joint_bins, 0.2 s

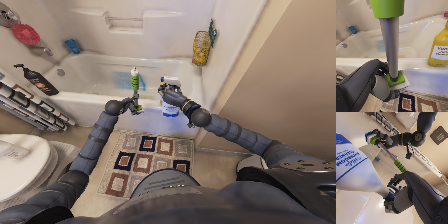R joints 21 42 -47 130 -20 -36 -29, 537 -100 762, 99 -14 0, 14 99 0, 46, tips 16 17 124, 25 76 125, 8 80 125, -10 43 56, -22 42 51. L joints 23 19 -29 103 12 -74 55, 579 113 574, 9 -33 -94, -97 -25 0, 48, tips 14 -14 124, 20 -78 125, 4 -77 125, -12 -77 121, -28 -89 109. Torso joints 436. Base. Head -10 54. Camera 123 -13 1138, 58 -10 -81, -17 -99 0

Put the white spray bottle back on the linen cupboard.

128 128 128 128 128 128 128 82 128 128 128 128 128 128 128 128 128 128 128 128 128 128 128 104 133 132 163 110 114 147 88 128 128 128 128 128 128 128 128 128 128 128 128 128 128 128 128 128 128 128 128 128
